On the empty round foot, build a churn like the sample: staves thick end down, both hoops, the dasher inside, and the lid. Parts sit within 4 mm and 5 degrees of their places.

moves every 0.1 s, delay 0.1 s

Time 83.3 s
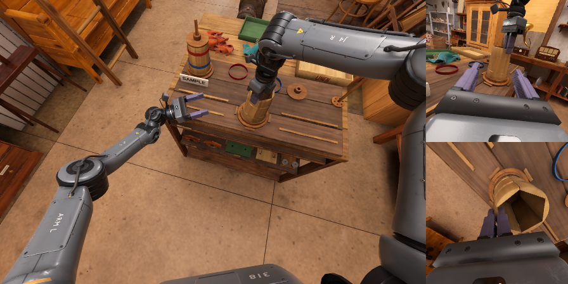C569 R543645349499600499574502567009e583549293 L492649350597490523523500403074e414613265

R500500500500500500500
hold
hold
hold
R500500500500500500525
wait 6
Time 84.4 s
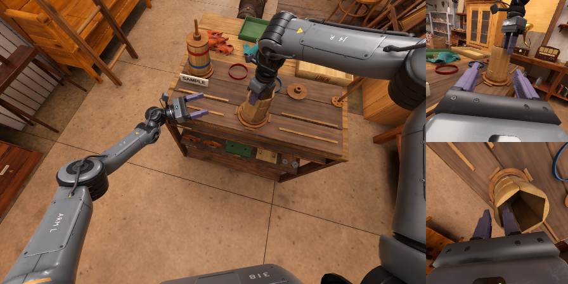C569 R543645349499600499574502567034e583549293 L492649350597490523523500403074e414613265

hold
R500495500
R500481500
R503473503502501501500
R508478511504502502500
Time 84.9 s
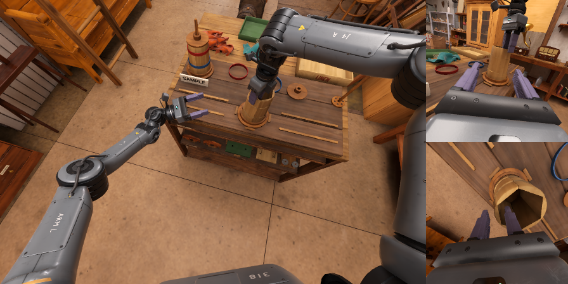C569 R543642349499600499574502567034e584547292 L492649350597490523523500403074e414613265

R516489520507503503492
R525497532511505504500
R532501542514507506500
R537502548516509508500 L500500500
R539501551518509509500
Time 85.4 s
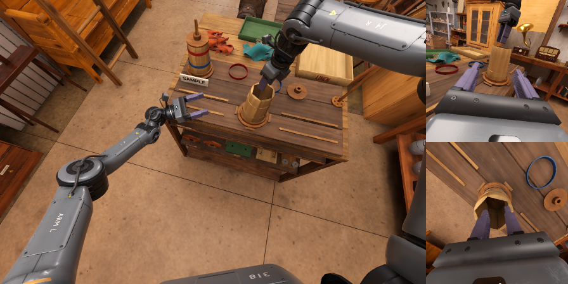C569 R554636363492598516579496561034e593547289 L492649350597490523523500403074e414613265

R540501552518509510500
R541501552518508510500
R541501552518508510500
R539500550517508511500
R537500548516507511500
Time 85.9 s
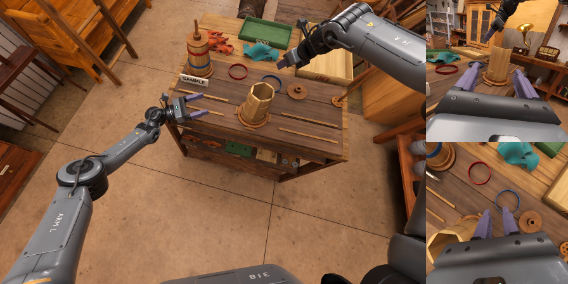C569 R576636392481585549589494545026e605558286 L492649350597490523523500403074e414613265

R533500542515506510500
R524500532512504508500
R516500520508503505500
R507500510
R502500504501500501500
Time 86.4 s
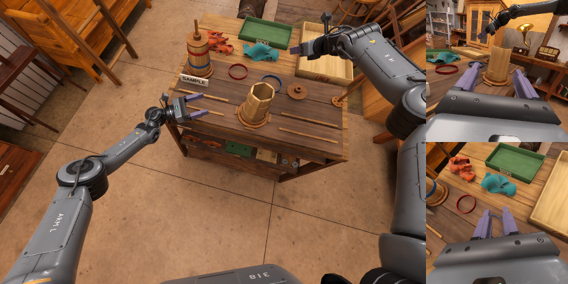C569 R592636411474568569594500535026e602571288 L492649350597490523523500403074e414613265

hold
hold
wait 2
R500501500
R500503500e502501499 Le497500501
R499506500e501504500
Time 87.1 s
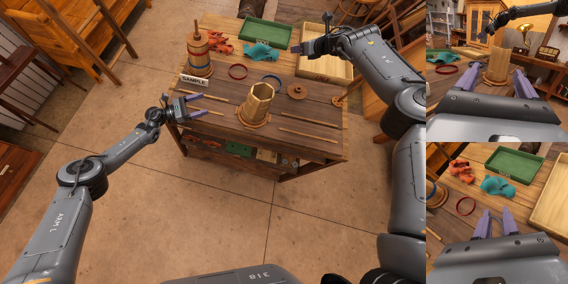C569 R593636412474567569594500535026e601572289 L492649350597490523523500403074e414613265

R500509500e500509500 L500499500
R500510500e500511500
R500513500e501513499 Le491501501
R501516500e501516499 Le490503501
R500518500e501518500 Le489504502
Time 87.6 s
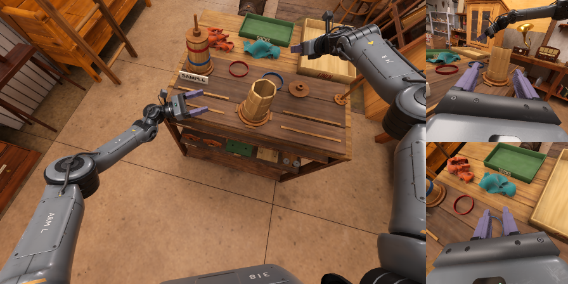C569 R593636412474567569594500535026e601572289 L492643350597490523523500403074e410608266

R500518500e501519500 Le488503502
R499519500e501520500 Le489504502
R500520500e501520500 Le489504501
R500521500e501521500 Le490505501
R500520500e501521500 Le491505501
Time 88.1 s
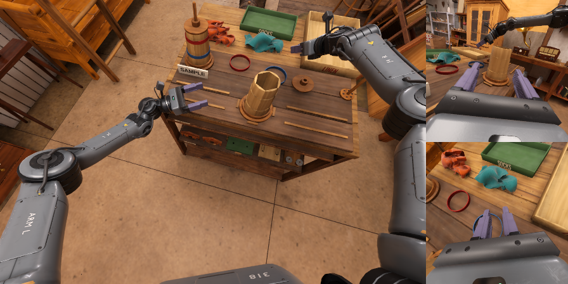C569 R593636412474567569594500535026e601572289 L492632350597490523524500403074e404599267

R500520500e501520500 Le492505500
R500519500e500519500 Le492506500
R500519500e500518500 Le493506500
R500517500e500517500 Le494505500
R500514500e500515500 L500500500e495505500
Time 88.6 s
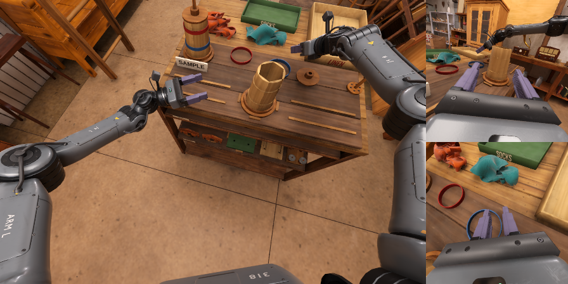C569 R593636412474567569594500535026e601572289 L492621350597490523524500403074e399591268

R501513501e501513500 Le497504499
R500511500e500510501
R500507500e500508501
R500505500 L500501500
R500503500
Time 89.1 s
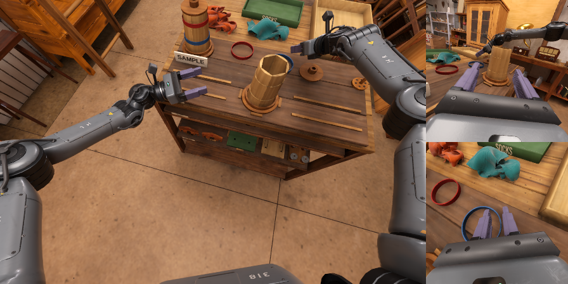C569 R593636412474567569594500535026e601572289 L492614350597490523523500403074e397586268

hold
hold
hold
R500504500
R500509500 L500500500
R500515500
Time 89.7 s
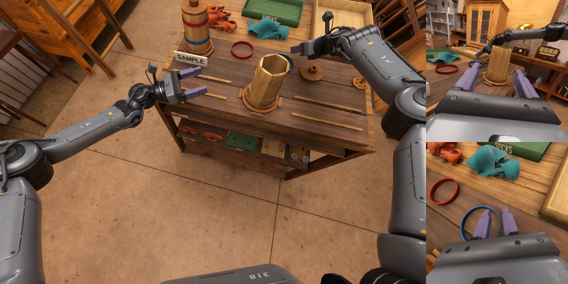C569 R593637412474567569594500535026e601572289 L492614350597489523523500403074e397586268

R500519500
R501520500501500500500
R501519500
R501513500
R500507501500500500474
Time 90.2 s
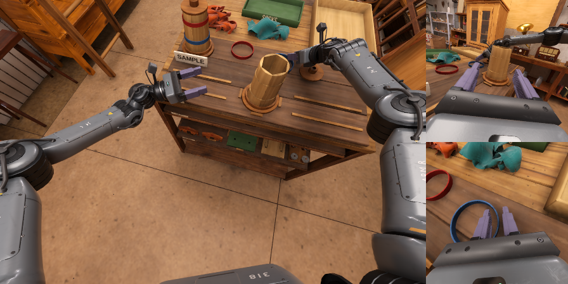C569 R593646412474567570594500535026e598579290 L492614350597490523523500403074e397586268

hold
hold
hold
hold
hold
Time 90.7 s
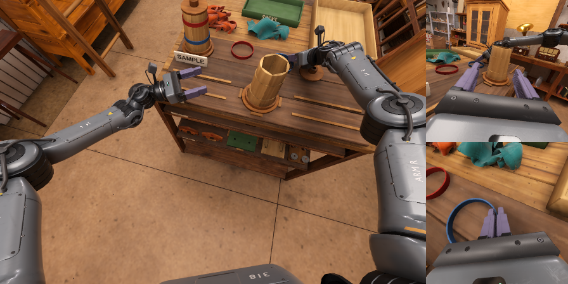C569 R593648412474567570594500535004e596581290 L492614350597490523523500403074e397586268

R500498500 L500500500499500500476
R500489500 L498499500495500501500
R500477500 L495498501489501501500
R501460500 L490497503478502502500
R500445499500501500500 L486495504468502503500
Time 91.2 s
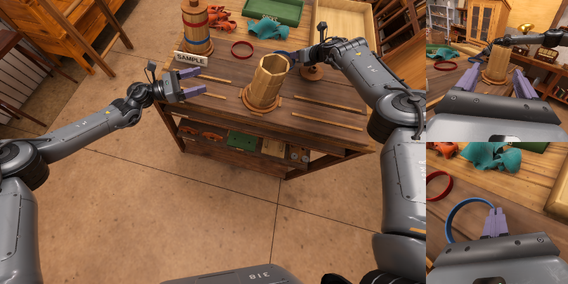C569 R593643412474567570594500535003e599577289 L491614350597492524523492403066e395585267

R497439494499502500500 L482494505459500505500
R493439486499504500500 L480494504454497506500
R488441474499508500500 L478493504453494505500
R482444462498512500500e531469472 L479493504452492505500
R477457452498515500500 L479493504453489506500
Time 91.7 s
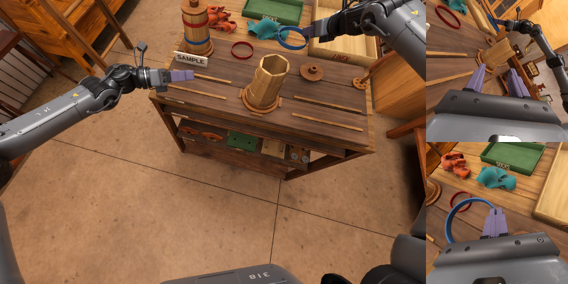C569 R590610406479567571596500528003e612556281 L481610352596519522529428437050e388572264

R474473447498517500500 L478493504454486507500
R473489445499518500500 L477494504455484507500
R473499445499518500500 L477493504456481508500
R474502446500518500500e496489500 L478493504457478508500
R475502449501518500500e487481505 L477493504459476509500
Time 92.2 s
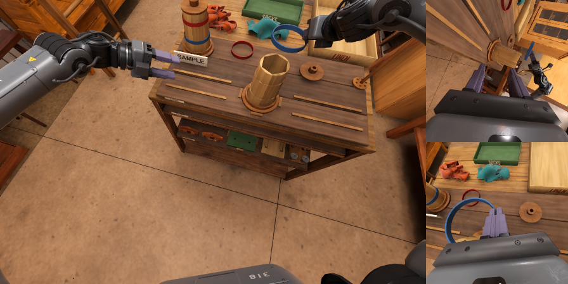C569 R576597377503568573600500497003e622548270 L469606355585549517545414525050e389559264

R479503457501515500500e481478508 L477493504460474509500
R484503468500511500500e479477508 L477492505462471510500
R490502481500507500500e483480505 L477493504465469511500
R495502491500504500500e489487503 L479492504468469511500
R498502496 L483495504473472509500
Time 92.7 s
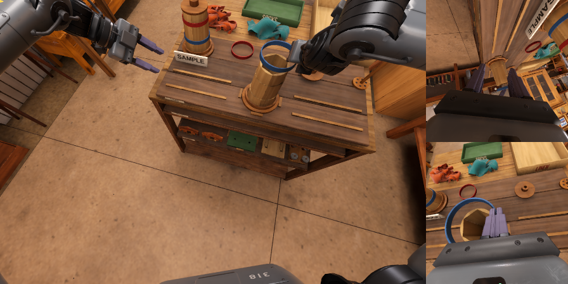C569 R566597356520566572596500473003e615537272 L456602357566574512521467592050e401546269

L489496503480478508500
L497499502488486506500
L506501502495493503500
L509504502
L511504502
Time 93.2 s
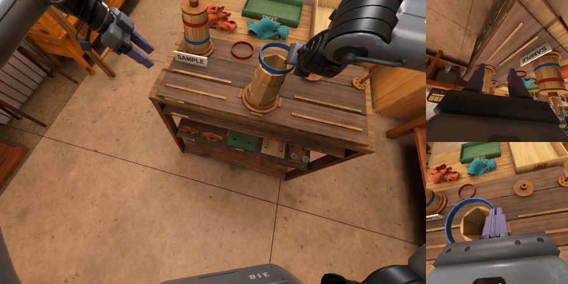C569 R565598355521566572596500472003e614536272 L452600358553585507487499599050e416542274

L510503501
L507502501500500500500
L503501501
L501500500
hold
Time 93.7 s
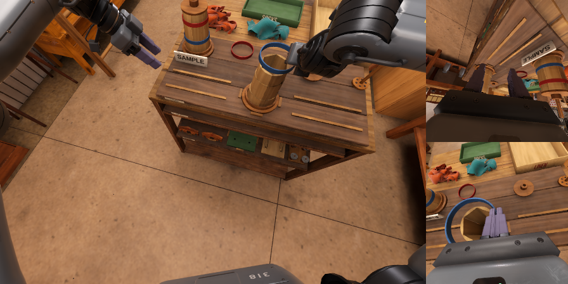C569 R565598355521566572596500472003e614536272 L456601359553585507487500599050e418543275

hold
hold
R498500501 B500500499
R496500502 B500500497
R494500502500499500500 B500500495
R492500503500498500500 B500500493
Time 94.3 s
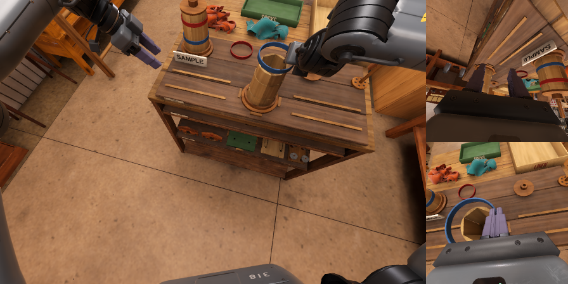C569 R564598356521566572596500472003e613536273 L456601359553585507487500599050e418543275

R490500504500498500500 B500500491
R487500504500498500500 B500500489
R485500505500497500500 B500500487
R483500506500497500500 B500500485
R481499506500497500500 B500500484
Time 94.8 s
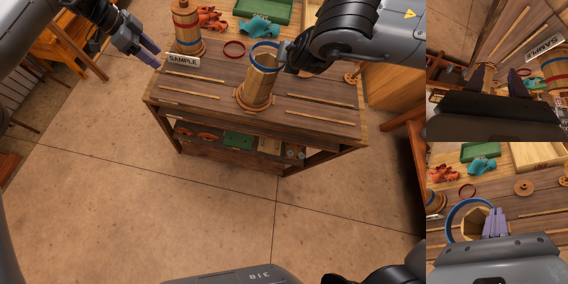C569 R557598358518567573597500476003e609535276 L456601359553585507487500599050e418543274

R480499506500496500500 B500500483
R479500506500496500500 B500500482
R477501505500496501500 B500500480
R475500506500495501500e484497507 B500500479
R474500506500495500500e482496507 B500500478
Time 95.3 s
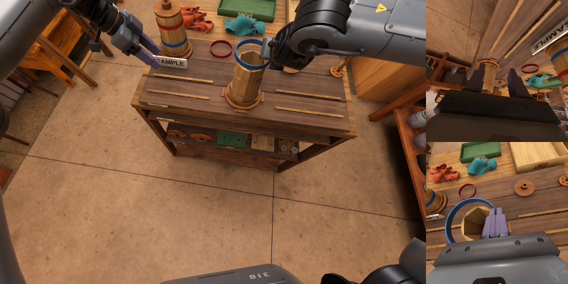C569 R545598362512567574599501484003e601535281 L456601359553585507487500599050e417543274

R473499506500495500500e482497507 B500500478
R473500505500495500500 B500500477
R473500504500496500500 B500500477
R472500504500496500500 B500500477
R472500504500495500500 B500500477
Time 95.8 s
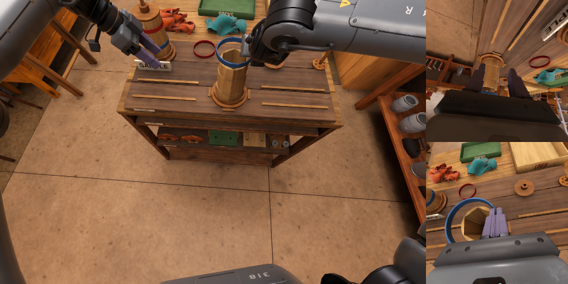C569 R530597365506567574600500492003e591533285 L456601359553585507487500599050e417543274

R473500503500495500500 B500500477
R473500502500495500500 B500500477
R474500502500496500500 B500500478
R475500502500496500500 B500500479
R476500501500496500500 B500500480
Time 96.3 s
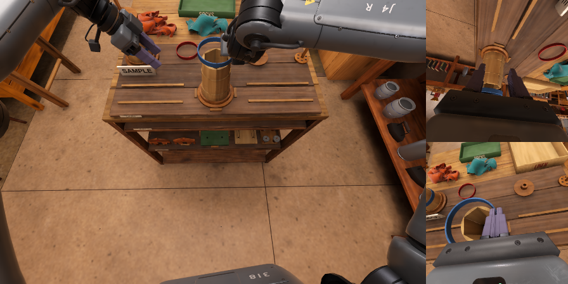C569 R515598366499567574600500501003e582534288 L456601359553585507487500599050e417543274

R477500500500496501500e486498502 B500500481
R479500500500496501500 B500500482
R481499500500496500500 B500500484
R483500500500497500500 B500500486
R484500500500498500500 B500500487
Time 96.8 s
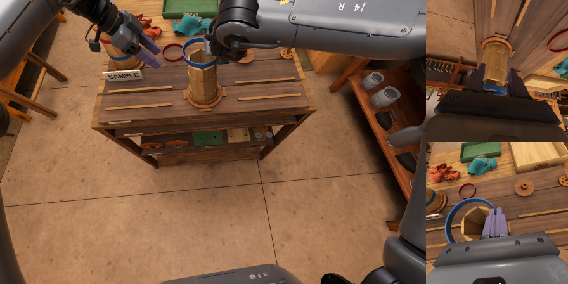C569 R503597367493567574600500509003e575534289 L456601359553585507487500599050e418543274

R487500500500498500500 B500500489
R489500499500498500500 B500500491
R492500499 B500500493
R494500500501499500500 B500500494
R496500500
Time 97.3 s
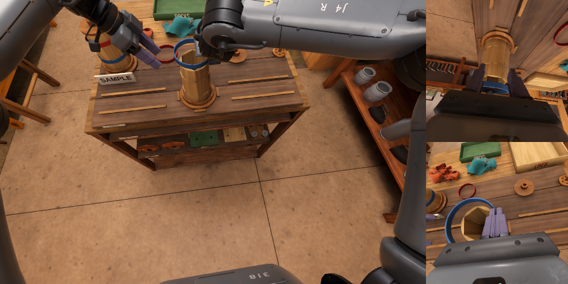C569 R497598367491567574599500512003e570534290 L456601359553585507487500599050e418543275

R498500500
hold
hold
hold
L508499501
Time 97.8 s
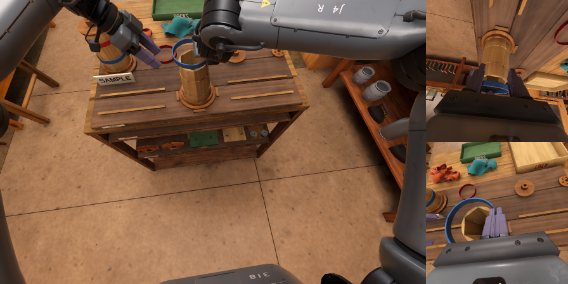C569 R496598367491566574599500512003e570534290 L456601359553585507487500599050e418543275

L515499502
R500500500 L521499503
R499500500 L523498503
R497500500 L518499503500501500500
R494500499 L511500502
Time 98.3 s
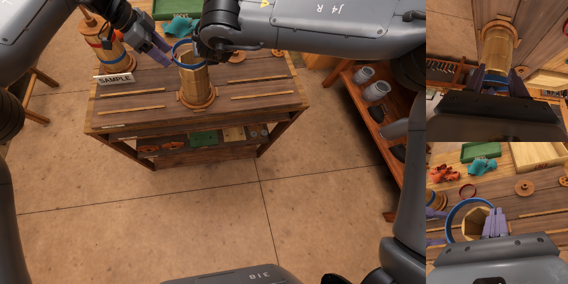C569 R496598367491566574599500512003e569534290 L465600360553585507488500599050e423543276

R493500499 L507500501
R491500498500499501514 L508499500
hold
hold
hold
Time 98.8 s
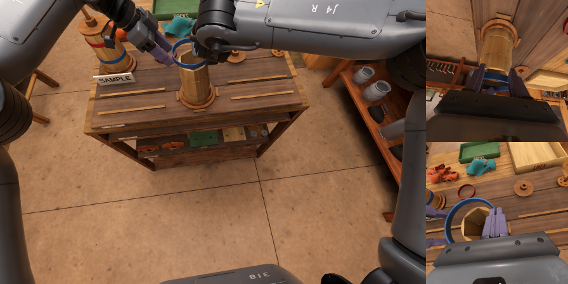C569 R496598367493566575599499511003e568534290 L466601361551586507487500599051e426543277

hold
hold
hold
R495499498499496504500
R494499498499493507500
R495499498499488511500
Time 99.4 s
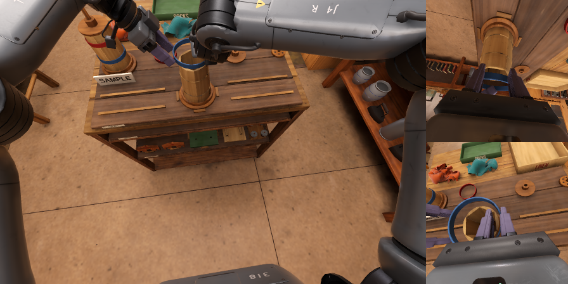C569 R495598367490566574599501513018e569535290 L467600361552585507487500599051e426543277

R495498497498482515500
R495498497497478519500
R495497497497476522500
R495496496497474523500
R495495496497473523500
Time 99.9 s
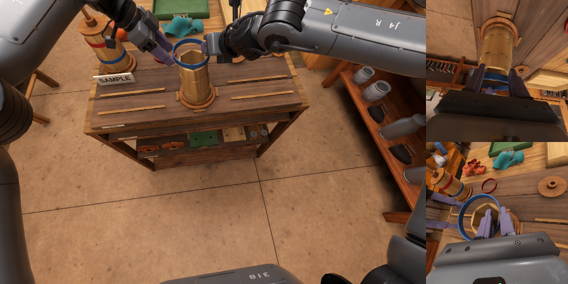C569 R495597366450561562586528542018e595545288 L467600361552585507487500599051e425543277

R495495496498474524500 L505500499
R495495497498474524500
R495496497498474523500
R495496497498475523500
R495497496498477521500
